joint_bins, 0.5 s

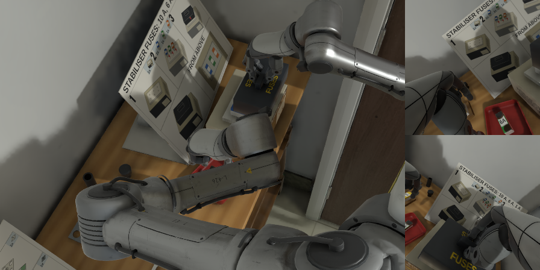R joints 13 25 -26 121 20 -81 20, 562 -180 1022, 1 3 -100, 93 37 2, 7, tips 17 39 134, 25 62 136, 7 63 134, -11 63 131. L joints 61 29 -102 112 23 -92 133, 524 37 945, 1 -1 -100, -93 -36 0, 43, tips 12 -10 134, 16 -91 136, 7 -47 80, -11 -44 71. Torso joints 930. Camera 60 445 2019, 41 -35 -84, -70 -71 -5

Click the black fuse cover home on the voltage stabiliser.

132 120 120 99 120 149 124 0 128 128 128 128 128 128 128 128 128 128 128 128 126 132 127 131 125 129 128 105 128 128 128 128 128 128 128 128 128 128 128 128 128
